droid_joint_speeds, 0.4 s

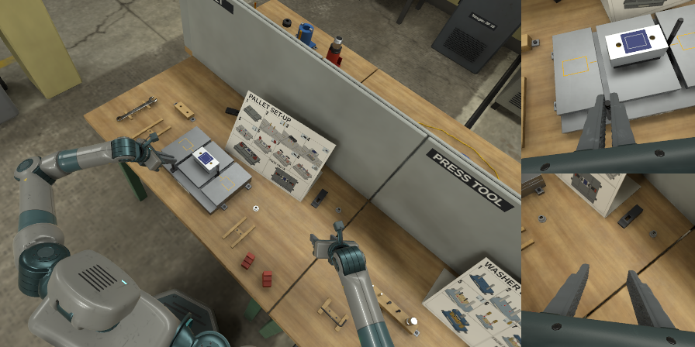R joints 85 83 -74 123 -93 69 16, 553 -413 182, 48 22 -85, 42 -91 0, 60. L joints 54 54 -47 126 -122 83 36, 619 243 105, 54 -24 -81, -40 -91 0, 8. Torso joints 685. Base. Camera 86 -272 1239, 49 13 -86, 42 -90 10

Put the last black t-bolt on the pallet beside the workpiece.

[0.00, 0.00, 0.00, 0.00, 0.00, 0.00, 0.00, 0.53, 0.03, -0.05, -0.01, -0.07, -0.01, 0.01, -0.03, 1.00, 0.000, 0.000, 0.000, 0.000]
